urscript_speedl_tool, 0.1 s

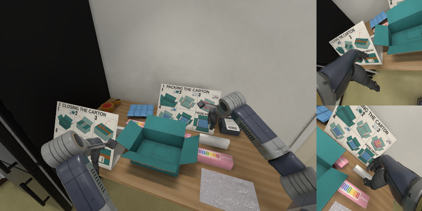R 274 469 529, -1 100 -1, 19 1 98, 30, tips 16 27 123, 21 70 125, 4 74 125, -12 74 122, -28 76 109. L -235 473 330, 0 100 0, 20 0 -98, 96, tips 15 12 123, 21 -106 124, 4 -106 125, -13 -107 122, -28 -104 102. Base. Head -11 33. Camera 683, 0 55 84, 100 0 0

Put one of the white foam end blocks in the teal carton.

speedl(in_tool([-0.098, 0.148, 0.138, 0.02, 0.01, 0.26]), a=5) # right
rq_move(154) # right
set_thumb([0.000, 0.000, 0.000]) # right
set_index([0.000, 0.000, 0.000]) # right
set_middle([0.000, 0.000, 0.000]) # right
set_ring([0.000, 0.000, 0.000]) # right
set_little([0.000, 0.000, 0.000]) # right
speedl(in_tool([0.000, 0.000, 0.000, 0.00, 0.00, 0.00]), a=5) # left
rq_move(0) # left
set_thumb([0.000, 0.000, 0.000]) # left
set_index([0.000, 0.000, 0.000]) # left
set_middle([0.000, 0.000, 0.000]) # left
set_ring([0.000, 0.000, 0.000]) # left
set_little([0.000, 0.000, 0.000]) # left
set_base([0.000, 0.000, 0.00])
set_head([0.00, 0.00])
